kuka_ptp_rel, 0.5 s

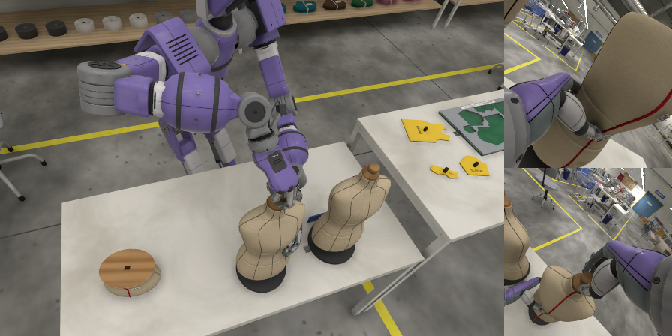R joints -21 122 48 112 79 -65 66, 518 -277 1155, 0 0 -100, 97 -23 0, 23, tips 15 26 124, 24 64 125, 6 65 125, -10 44 56. L joints 55 -4 -52 58 90 -16 13, 521 -253 912, -15 -96 -25, -99 15 0, 88, tips 15 1 125, 21 -105 125, 4 -101 125, -12 -103 122. Torso joints 476. Base. Camera 715 -674 1788, -36 51 -78, 76 65 7

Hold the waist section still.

R: PTP_REL {A1 -4.56, A2 15.43, A3 1.13, A4 -7.69, A5 5.37, A6 -22.57, A7 43.26}
R: GRIP(7.9)
R: SET_thumb({thumb_x 0.0, thumb_y 2.0, thumb_z 0.0})
R: SET_middle({middle_x 0.0, middle_y -1.0, middle_z 0.0})
L: PTP_REL {A1 0.03, A2 -0.03, A3 -0.09, A4 -0.03, A5 -0.12, A6 0.07, A7 0.15}
L: GRIP(73.3)
L: SET_thumb({thumb_x 1.7, thumb_y -0.6, thumb_z -0.2})
L: SET_index({index_x -0.2, index_y -1.5, index_z -1.2})
